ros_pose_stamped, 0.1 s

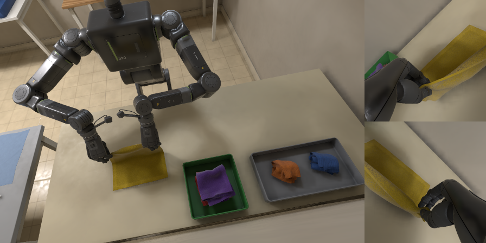R 473 -184 108, -9 -1 -100, 99 14 -10, 0, tips 13 44 122, 23 57 126, 4 59 126, -13 50 122, -27 52 109. L 468 31 126, -9 1 -100, -99 8 9, 0, tips 15 -42 125, 22 -53 126, 2 -49 125, -12 -47 122, -28 -49 109. Base. Camera 824 210 910, -50 -2 -87, 14 99 -10
right_pose: {position: {x: 0.4730, y: -0.1845, z: 0.1082}, orientation: {x: -0.657, y: -0.753, z: 0.036, w: 0.031}}
right_gripper: {position: 0.0000}
right_thumb: {thumb_x: 0.0134, thumb_y: 0.0440, thumb_z: 0.1222}
right_index: {index_x: 0.0232, index_y: 0.0568, index_z: 0.1259}
right_middle: {middle_x: 0.0043, middle_y: 0.0591, middle_z: 0.1264}
right_ring: {ring_x: -0.0127, ring_y: 0.0501, ring_z: 0.1219}
right_little: {little_x: -0.0274, little_y: 0.0517, little_z: 0.1092}
left_pose: {position: {x: 0.4678, y: 0.0306, z: 0.1261}, orientation: {x: 0.679, y: -0.733, z: -0.033, w: 0.031}}
left_gripper: {position: 0.0000}
left_thumb: {thumb_x: 0.0147, thumb_y: -0.0418, thumb_z: 0.1248}
left_index: {index_x: 0.0220, index_y: -0.0526, index_z: 0.1264}
left_middle: {middle_x: 0.0024, middle_y: -0.0488, middle_z: 0.1253}
left_ring: {ring_x: -0.0123, ring_y: -0.0468, ring_z: 0.1219}
left_little: {little_x: -0.0277, little_y: -0.0490, little_z: 0.1094}
base: {forward: 0.0000, left: 0.0000, turn_left: 0.000}

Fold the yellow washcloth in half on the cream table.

right_pose: {position: {x: 0.4872, y: -0.1833, z: 0.1039}, orientation: {x: -0.656, y: -0.752, z: 0.054, w: 0.044}}
right_thumb: {thumb_x: 0.0187, thumb_y: 0.0689, thumb_z: 0.1094}
right_index: {index_x: 0.0200, index_y: 0.0395, index_z: 0.1178}
right_middle: {middle_x: 0.0043, middle_y: 0.0466, middle_z: 0.1208}
right_ring: {ring_x: -0.0127, ring_y: 0.0505, ring_z: 0.1219}
right_little: {little_x: -0.0273, little_y: 0.0516, little_z: 0.1092}
left_pose: {position: {x: 0.4801, y: 0.0326, z: 0.1220}, orientation: {x: 0.681, y: -0.729, z: -0.050, w: 0.048}}
left_thumb: {thumb_x: 0.0191, thumb_y: -0.0764, thumb_z: 0.1070}
left_index: {index_x: 0.0191, index_y: -0.0311, index_z: 0.1162}
left_middle: {middle_x: 0.0044, middle_y: -0.0393, middle_z: 0.1204}
left_little: {little_x: -0.0277, little_y: -0.0489, little_z: 0.1094}
